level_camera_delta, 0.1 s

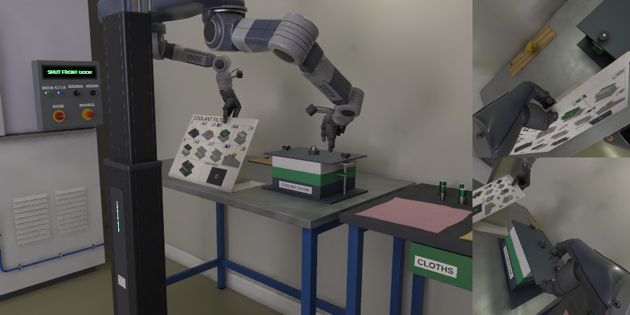R 298 199 1399, 0 91 42, -1 -42 91, 45, tips 14 16 124, 24 77 125, 6 76 125, -10 40 66, -22 39 60. L -40 161 1804, -33 90 -29, -68 -44 -58, 0, tips 16 -39 124, 23 -53 125, 6 -53 125, -10 -43 56, -22 -42 51. Base. Camera 1270, 0 17 99, 100 1 0

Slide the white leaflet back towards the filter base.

R500500500500500500501t500499500i500500500m500500500r500501499l500501500 L500500500500500500503t500502500i500497500m500497500r500501501l500500500 B500500500
